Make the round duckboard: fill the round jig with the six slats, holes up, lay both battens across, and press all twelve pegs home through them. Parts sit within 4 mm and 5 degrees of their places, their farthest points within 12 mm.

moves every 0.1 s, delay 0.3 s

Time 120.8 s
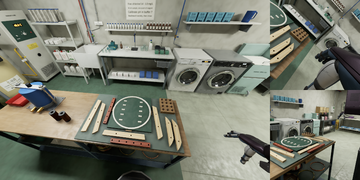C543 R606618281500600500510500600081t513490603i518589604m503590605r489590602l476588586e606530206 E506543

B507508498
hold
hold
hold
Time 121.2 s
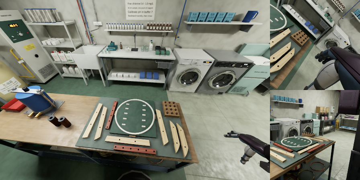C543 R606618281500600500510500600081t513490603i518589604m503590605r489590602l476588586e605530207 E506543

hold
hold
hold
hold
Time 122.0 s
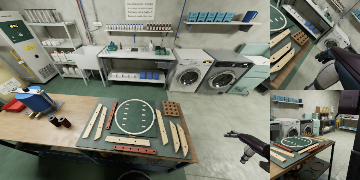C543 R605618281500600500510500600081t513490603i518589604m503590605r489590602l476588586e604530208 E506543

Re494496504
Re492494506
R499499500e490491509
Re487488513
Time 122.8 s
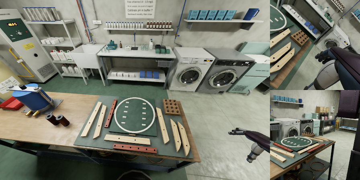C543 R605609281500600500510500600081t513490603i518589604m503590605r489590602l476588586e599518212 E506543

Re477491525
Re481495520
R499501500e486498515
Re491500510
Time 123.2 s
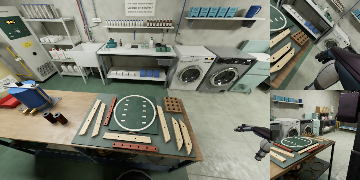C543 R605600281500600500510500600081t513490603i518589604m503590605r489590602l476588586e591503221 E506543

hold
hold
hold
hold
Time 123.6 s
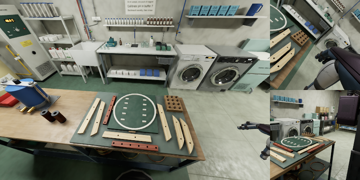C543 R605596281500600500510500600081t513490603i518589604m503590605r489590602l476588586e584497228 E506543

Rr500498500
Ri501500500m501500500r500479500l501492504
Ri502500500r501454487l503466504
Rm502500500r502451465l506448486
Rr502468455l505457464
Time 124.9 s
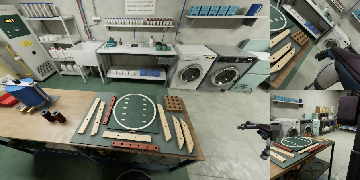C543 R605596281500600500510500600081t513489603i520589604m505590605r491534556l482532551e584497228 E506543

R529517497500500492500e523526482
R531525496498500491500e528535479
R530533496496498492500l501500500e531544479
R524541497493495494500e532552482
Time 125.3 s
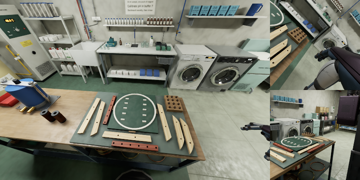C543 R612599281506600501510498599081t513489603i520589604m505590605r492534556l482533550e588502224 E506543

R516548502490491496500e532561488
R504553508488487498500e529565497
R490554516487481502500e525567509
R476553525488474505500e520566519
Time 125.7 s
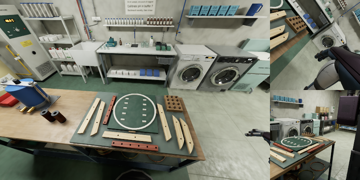C543 R624612279516599497507502600081t513489603i520589604m505590605r492534556l482533550e600519216 E506543

R463546534490468507500e515564530
R452537541492463509500
R446525545495459510500
R442514546499457510500e498540551
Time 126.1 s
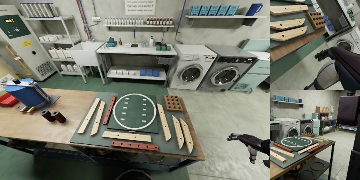C543 R622634284516597484482519596081t513489603i520589604m505590605r492534556l482533550e611545218 E506543

R443504545502458510500
R447494542504460510500
R451490535505464509500e488514544
R458487529506469508500e488506538
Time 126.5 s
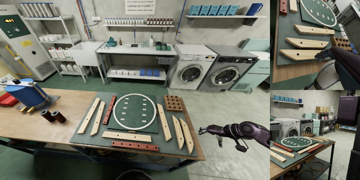C543 R601645301512598484431519570081t513489603i520589604m505590605r492534556l482533550e612566236 E506543

R466487523506475506500e489503531
R475490516505482505500e491504523
R485493509503489503500e495500511
Re498500505
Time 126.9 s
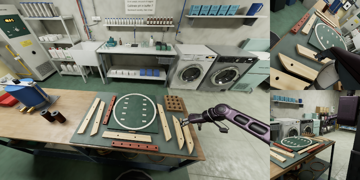C543 R581642317504600495404506526081t513489603i520589604m505590605r492534556l482533550e608573255 E506543

hold
R499499499
hold
hold
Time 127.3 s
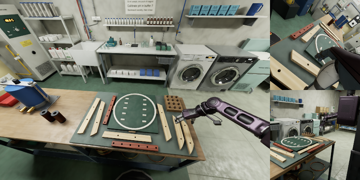C543 R574639322500600500400500508081t513489603i520589604m505590605r492534556l482533550e605574261 E506543

hold
hold
hold
R498499499
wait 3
R499510499t500510501i500487501m500489500
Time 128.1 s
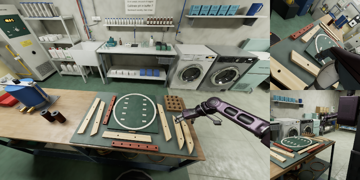C543 R574639322500600500400500509081t513489603i520589604m505590605r492534556l482533550e605574261 E506543

R499521499t500512501i500485501m500488500
R499534499t500514501i500487500m500488500
R499540500t500512500i500489500m500488500
R499537499t500510500i500495500m500489500
R499528499t500505500i500495500m500495500
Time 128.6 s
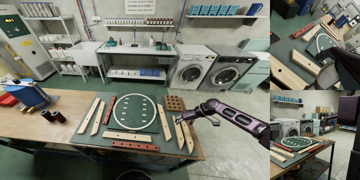C543 R574643321500600500400500509069t513498605i520578606m505581605r492534556l482533550e605575262 E506543

R499515499t500501500i500499500
Rt500511499i500494500m500495499r500500498l500500499
Rt500502500i500499500m500498500r500500499l500499500
Rt501511499i500494500m500493499r500500499l500500499
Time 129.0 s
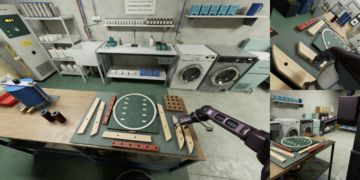C543 R574658321500600500400500509046t513510605i520569605m505569605r492534556l482533550e601583264 E506543

Rt500496500i500502500m500501500r500500501l500500501
R499499500
hold
Re503501499
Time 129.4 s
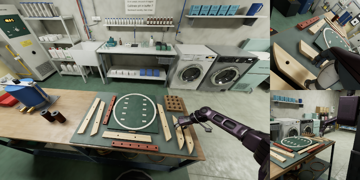C543 R574659321500600500400500509037t513516604i520565605m505565605r492534555l482533550e601584265 E506543

Re504503498
R499498499e505506496
Re505507495
R499498500e505509496
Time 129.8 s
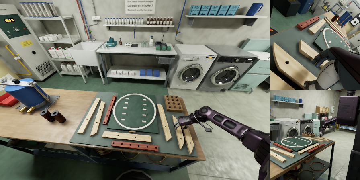C543 R574658321500600500400500509042t513512604i520567605m505567605r492534556l482533550e601583265 E506543

Re505510496
Re505511495
Re505512495
Re505512495
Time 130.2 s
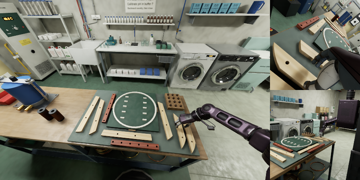C543 R574651321500600500400500509043t513512604i520567605m505567605r492534556l482533550e603579263 E506543

R499500499e504513496
Re503512496
Re503511497
Re502509497
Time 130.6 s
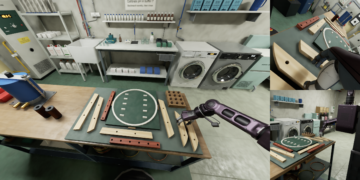C543 R574642321500600500400500509043t513512604i520567605m505567605r492534556l482533551e605575261 E506543

Re502508498
R499500500
hold
Re500502499
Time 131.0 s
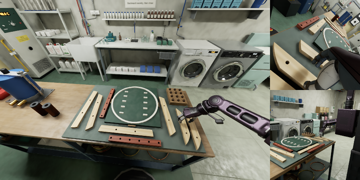C543 R574635321500600500400500509043t513512604i520567605m505567605r492534556l482533551e606572260 E506543

R499501499
hold
hold
hold
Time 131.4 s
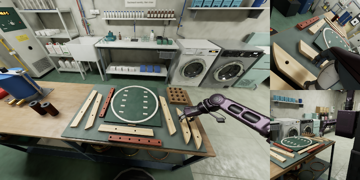C543 R574633322500600500400500509043t513512604i520567605m505567605r492534556l482533551e606571260 E506543

hold
Re501494500
hold
Re501494500
hold
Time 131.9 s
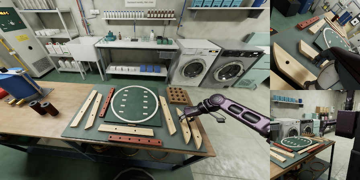C543 R574633321500600500400500509043t513512604i520567605m505567605r492534556l482533551e606571260 E506543

hold
hold
R499492500
R499485500
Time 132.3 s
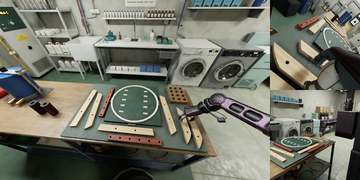C543 R574632321500600500400500509043t513512604i520567605m505567605r492534556l482533551e607568260 E506543

R500487500
R501495499
R501506500
R500513500
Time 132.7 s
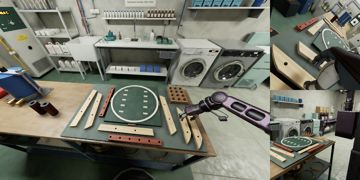C543 R574628322500600500400500509043t513512604i520567605m505567605r492534556l482533551e607567260 E506543

R499511499
hold
hold
hold
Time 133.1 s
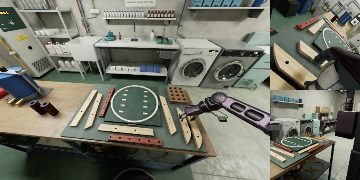C543 R574631322500600500400500509043t513512604i520567605m505567605r492534556l482533551e607568260 E506543

R499506500
R498513500501500500500
R498516500
R499515500
R499512500
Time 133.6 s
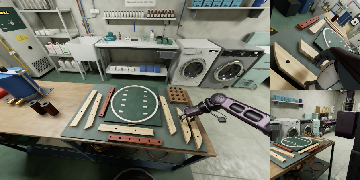C543 R575632322500600500400500509043t513512604i520567605m505567605r492534556l482533551e607569260 E506543

R499509500
hold
hold
hold
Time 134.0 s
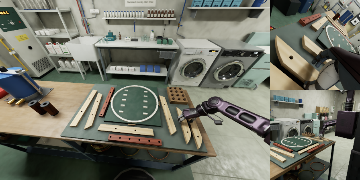C543 R574639322500600501400500509043t513512604i520567605m505567605r492534556l482533551e606571261 E506543

R499500499t500506500i500495500m500496500
hold
Ri500495500m500496500
R499500500t500501500i500499500m499500500
Rt500507499i500497499m500498499r500500499l500500499
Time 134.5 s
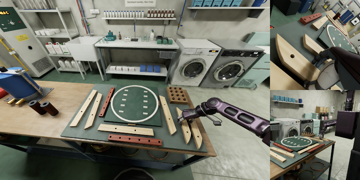C543 R574640322500600501400500509041t513512604i520566605m505566605r492534556l482533551e606572262 E506543

Rt501513498i500494499m500495499r500500497l501500498
Rt501516497i499492499m500493499
R499498500i499492499l501500498
R499489500t501515497i499491498m500493498r500500498l501500498e501492500
R500477499r500500498
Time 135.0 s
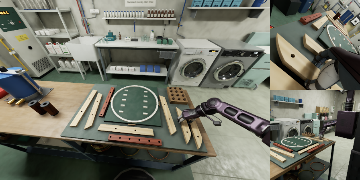C543 R574640322500600501400500509036t513515604i520564605m505564605r492534554l482533549e606572262 E506543

R499466499m500493498r500500498l500500498
R499461499
R499461500t501516497i499492499r500500498l500500498
R499466500
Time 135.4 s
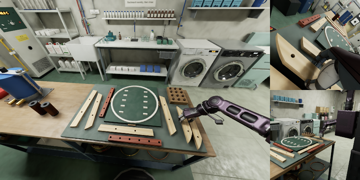C543 R574635322500600501400500509035t512515604i520563605m506563605r492534552l483533547e606570261 E506543

R499479499r500500498l500500498
hold
hold
Rt502516497r500501499l500501499
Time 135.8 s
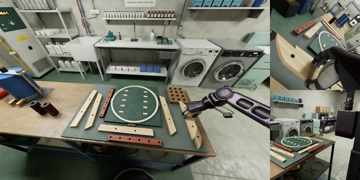C543 R574621322500600501400500509035t512515604i520563605m506563605r492533550l482533545e608565259 E506543

hold
B499502498
B497508493
Rr500501499l500501500 B495517486
B492527478
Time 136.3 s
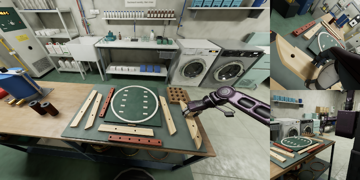C543 R574620322500600501400500509035t513515604i520563605m506563605r492534548l482534543e608565258 E506543

B490535471
B488542465
B486549459
B484555455
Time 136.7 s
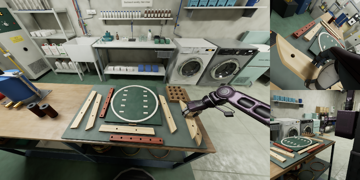C543 R573620322500600501400500509035t513515604i520563605m506563605r492535547l482535543e607565258 E506543

B484559451
B483562448
B483565446
B483565446
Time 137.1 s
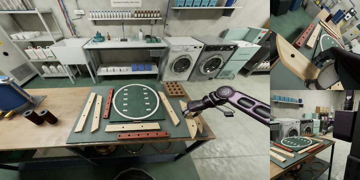C543 R574620322500600501400500509035t513515604i520563605m506563605r492535547l482535543e607565258 E506543

B483565446
B483563448
B483560450
B484555454
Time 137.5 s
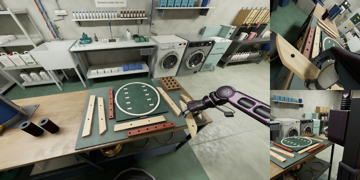C543 R574620322500600501400500509035t513515604i520563605m506563605r492535547l482535543e607565258 E506543

B486550460
B488543465
B490536470
B492527477
